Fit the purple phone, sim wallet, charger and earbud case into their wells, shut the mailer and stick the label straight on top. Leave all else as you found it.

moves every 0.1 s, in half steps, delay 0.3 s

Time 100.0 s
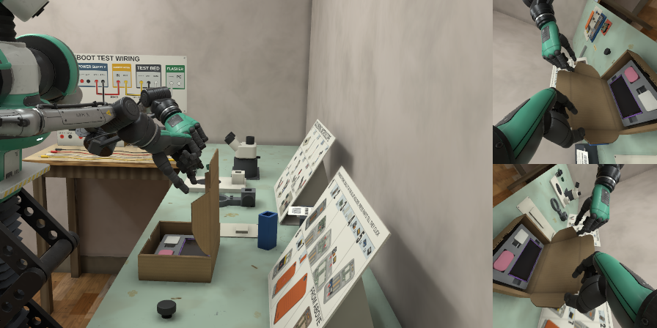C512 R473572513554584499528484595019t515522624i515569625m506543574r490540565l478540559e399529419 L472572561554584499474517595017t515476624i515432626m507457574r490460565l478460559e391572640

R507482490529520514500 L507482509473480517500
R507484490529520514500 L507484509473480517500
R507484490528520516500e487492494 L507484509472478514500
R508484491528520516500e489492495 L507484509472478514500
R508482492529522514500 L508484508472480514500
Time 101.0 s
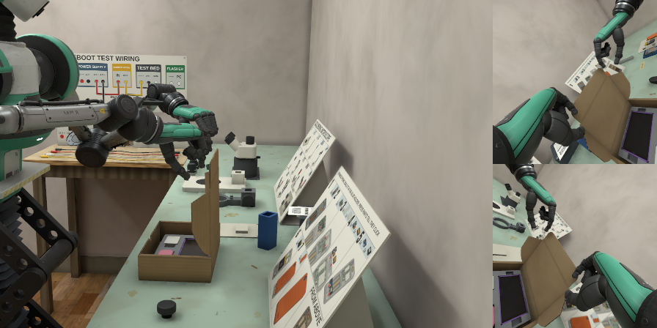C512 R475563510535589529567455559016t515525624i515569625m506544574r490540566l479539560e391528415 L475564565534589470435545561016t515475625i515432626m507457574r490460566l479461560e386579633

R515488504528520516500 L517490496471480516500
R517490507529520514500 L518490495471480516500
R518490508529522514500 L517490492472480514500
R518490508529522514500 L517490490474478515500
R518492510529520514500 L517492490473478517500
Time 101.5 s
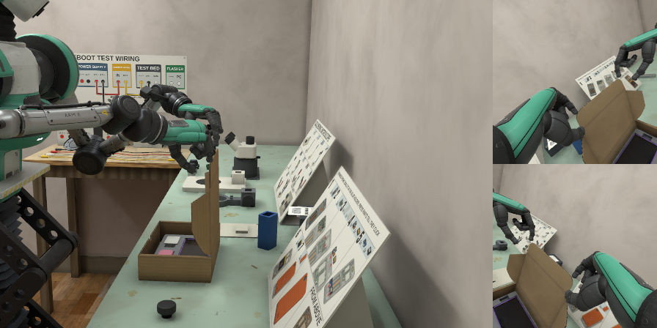C512 R479560511530584545582453534016t515525624i515569625m506544574r490540566l479539560e391529415 L479561564528584454419547535015t515475625i515432626m507457574r490460566l479461560e386583626

R517496512527520514500 L518494488472480514500
R516506518523518512500 L517506481476482511500
R513516525519514511500 L511516474481486509500
R507524529510508507500 L506524472489492506500
R502526527e516520513 L502528475
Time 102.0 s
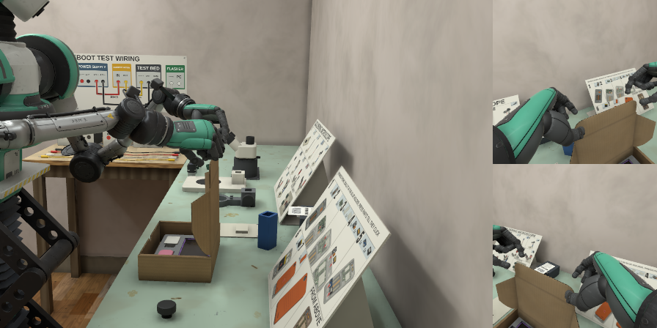C512 R484558514529574560591459506016t515525624i515569625m506544574r490540566l479539560e393534417 L484559560528574439409541508015t515475625i515432626m507457574r490460566l479461560e387587616

R499518517 L500518485
L498506495
hold
hold
R500500496502500501500t500501500i500498500 L501498503t500496500i500504500
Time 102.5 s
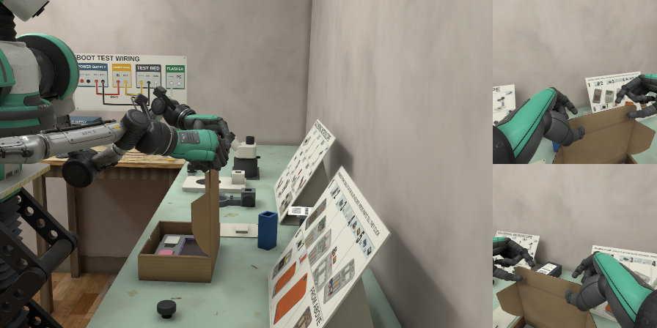C512 R485563520529571563593463499016t515525624i515569625m506544574r490540566l479539560e398540421 L485564555528571435407537501015t515475625i515432626m507457574r490460566l479461560e384589610

R500500496t500504500i500496500 L501498503502500501500t500494500i500506500
R500500496503500499500 L501498503t500494500i500506500
Rt500504500i500496500 Lt500494500i501507500
Rt500503500i500496500 Lt500494500i501507500
Rt500503500i500496500 L500500500t500494500i501507500
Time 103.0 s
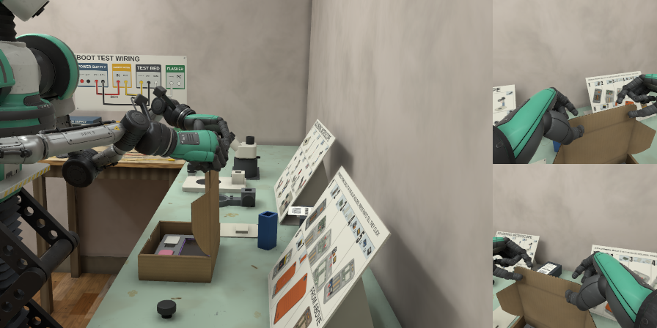C512 R485563520529571564593463499013t515527624i515566625m506544574r490540566l479539560e397540421 L485564555528571436407537501009t515471625i515436626m507457574r490460566l479461560e384589610

Rt500503500i500496500 Lt500494500i501507500
Rt499503500i500496500 Lt500494499i501507499
Rt499503500i500495500 Lt500494499
Rt500503500i501495500 Lt500493497i501508497l500500499
Rt500504500i500495500 Lt502481493i503519492m500500498r500500498l500500498
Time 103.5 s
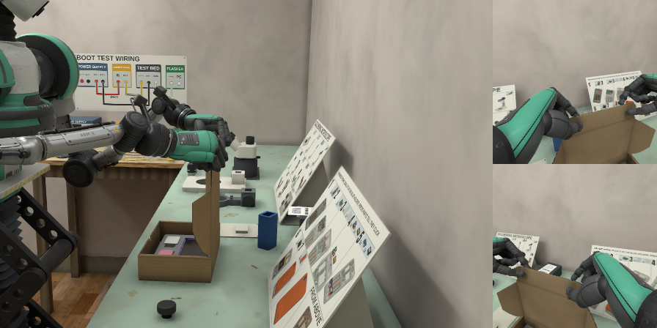C512 R485563519530570565593462499005t515532624i516561625m506544574r490540566l479539560e397540421 L485564555528571436407537501000t515463625i516445626m507457574r490460566l479461560e384589610

Rt500504500i500495500 Lt504471486i506529485m500500497r500500497l501500497
Rt500499500i500495500 Lt504469485i506531483m500500497r500500497
R497500501499500497500t501504499i501496499 L498498499499500497500m500500497r500500497l501499497
R491502501500500485500t501513495i502488494m500500497r500500498l500501498 L491498501500500485500t503471486m500500497r500500497
R482502501501500472500t503521492i504482490r500500497l501500497 L482500501500500470500m500500497r500500497l500500498
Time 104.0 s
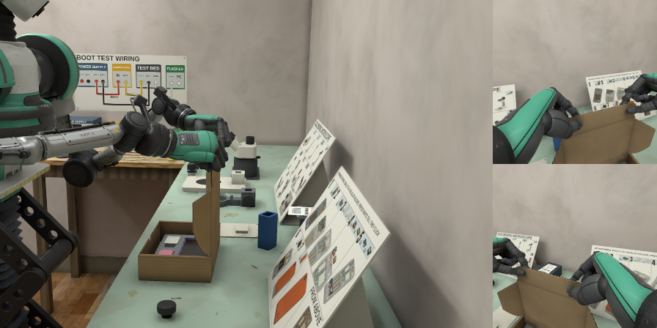C512 R485563519529570565593462499000t515536624i516554626m506544574r490540566l479539560e397540421 L485564555528572436407537501000t516460624i518448626m507457572r490460564l479461558e384589610

R478504501500500465500t502522491i504481490m500500497l501500497 L476504500501500463500m500500497r500500497l500500498
R476504500499500462500t502522491i504479489m500500497r500500497l501500497 L476506500499500462500
R478506501501500461500t502523490i505478488m500500497r500500497 L478508501499500462500m500500497r500499497l500499498
R478508501501500461500i505477488m500500497l500500498e453558513 L478510501499500462500
R477510503501500461500t502525489i505475487m500500497r500500497l500500498e450564520 L478514501499500462500
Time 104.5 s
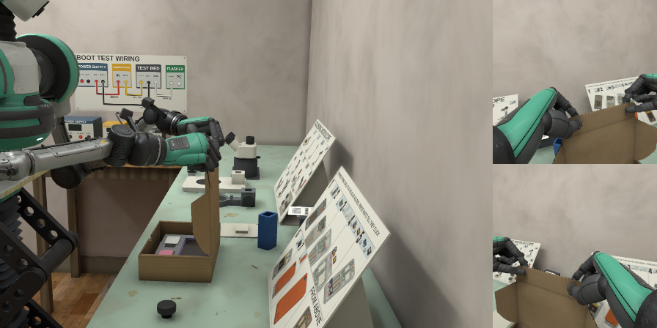C512 R482564519543564564583445499000t516538623i517551624m506544571r490540563l479539557e392545420 L482564555542565436417555501000t516460624i516448626m507457567r490460560l479461554e375590611

R479512504501500463500t501525488i505474485m500500497l500500498e441576531 L478516499501500463500m500499498r499499499l500499498
R482512505501500468500m500500497r500501497l500501498e432586547 L483518499501500468500
R488514502501500472500i506473484m500500497l500501498e433580554 L487520501499500471500
R489518500500502474500m500500497e446560549 L489522500500500474500t502472486m500499499r500499499l500499499
R489528500499502471500m500501498r499501499l500501499e478524521 L489528500501500472500
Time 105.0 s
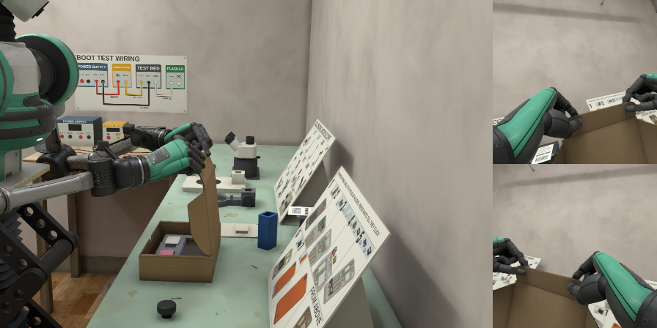C512 R477566519561546564561421499000t516540623i517552625m506544566r490540559l479540553e379561424 L477565555560547436439579501000t516460624i516447626m507456564r490459557l478459552e362588620

R488532502498502469500e512492492 L487534499500500470500
R489538500498500469500e526482485 L489540500500500470500r500498499
R492540499500498474500t501522489i505473485r500501499l500501499e524492495 L493540501500500474500
R496540500501498478500 L497540501502502481500
R498538499498500484500 L500536500502502486500
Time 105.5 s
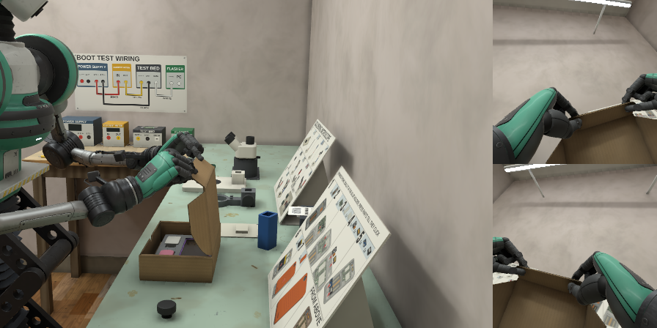C512 R473570520572529563538407499000t516541623i517552624m507545563r490541557l478541551e370571431 L473570555571529436462593500000t515459624i516447626m507455563r490458556l478458550e362581635

R500526500 L502526501
R503514499t504524489r500501500 L504514502501500498500
hold
R504508500499500502500 L504506500
hold
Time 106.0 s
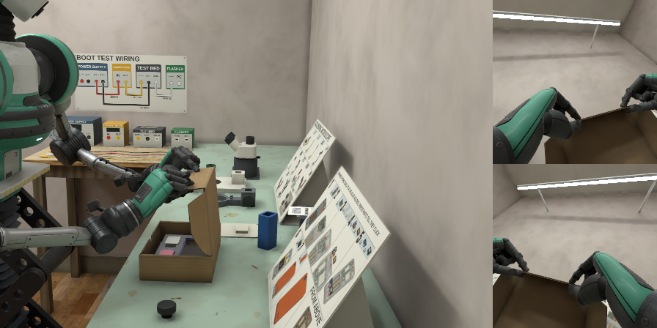C512 R472576520576517563523403499000t514539623i518551624m507545563r490542556l478542551e374571432 L471576555574518435477597500000t513461624i517449625m507455563r490457555l478458550e366579637

Lt506470485i506528484
Rt504519492i503481490 Lt505477490i504522489
R507510499497500503500t501507498i501493497 L508510501502500505500t501492497i501508497
R509514499496500505500t500499500i500501500e511492494 L510514502504500506500t500501500i500499500
Rt500499500i500501500 L510512502i500499500
Rt501498500i500501500 Lt501501500i500499500
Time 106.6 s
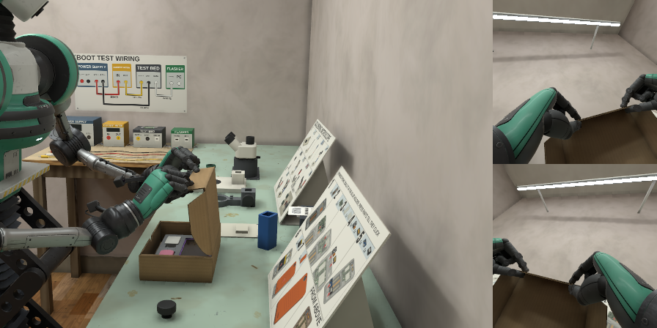C512 R472576520575517563523403498000t514539623i518551624m507545563r490543556l478542551e374571432 L471576555574517435477597500000t513461624i517450625m507455563r490457555l478458550e367579637

Rt501498500i500500499 Lt501502500i500499499
Rt501494500i500504499m500500502r500499501l500499501 Lt501505500i499495499m500500502r500501501l500501501
Rt501489501i499512500m500501504r500498504 Lt501510500i498488499m500499504r500501502l501503503
Rt501484501i498520499m500499506r500499504l501498505 Lt501514500i498481498m500501504r500502506l500501504
Rt501485501i498522499m500499503r500499507l501499503 Lt501517500i499477497m500502507r500501504l501502504
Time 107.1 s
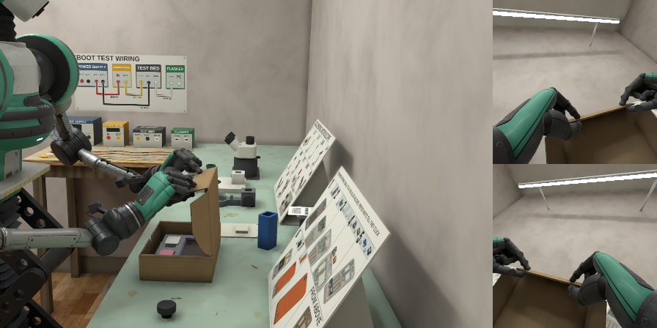C512 R473578520575519563525403500000t514536623i517556625m507545563r490543556l478542551e375570431 L472578555574519435475597501000t513464624i516445626m507455563r490457555l478458550e367579637

R499500497497498501500i498518498m500498506l501499506 L499500502499502502500t501511500i500481497m500501504r500502506l501501505
R489494484498494506500t500495500i498511499m500499505r500499505l500499504 L489494515501506507500m500500506r500501505l501501504
R479486473495490511500m500500505r500500502l500499504e497446455 L477486527504510511500i500495500m500500504l500500503e493458551
R476486474495488511500i500496501r500500502l500500502e508434451 L477486529506510511500i500500501
R483490478496490509500i501491502e517436460 L483490523504508511500i500503502r500500501l500500502
